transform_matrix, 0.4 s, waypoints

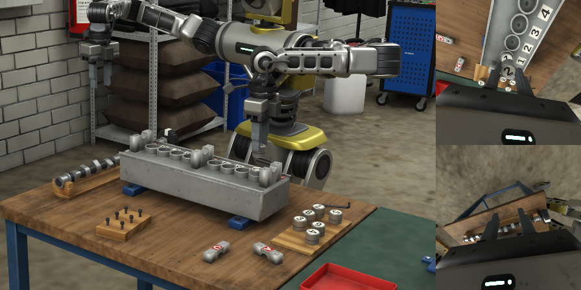R 390 -350 227, 0 0 -100, -100 0 0, 40. L 411 280 193, 0 1 -100, -97 -26 0, 32. Base. Camera 1742 1293 738, -72 -62 -31, -66 75 4
right matrix: 0.001 -1.000 -0.002 0.390 -1.000 -0.001 0.002 -0.350 -0.002 0.002 -1.000 0.227; gripper: 0.040
left matrix: 0.258 -0.966 -0.002 0.411 -0.966 -0.258 0.005 0.280 -0.005 0.001 -1.000 0.193; gripper: 0.032
base: 0.000 0.000 0.000

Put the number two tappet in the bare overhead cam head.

right matrix: 0.001 -1.000 -0.001 0.389 -1.000 -0.001 0.002 -0.350 -0.002 0.001 -1.000 0.227
left matrix: 0.132 -0.991 0.003 0.422 -0.991 -0.132 0.002 0.239 -0.001 -0.004 -1.000 0.164; gripper: 0.026
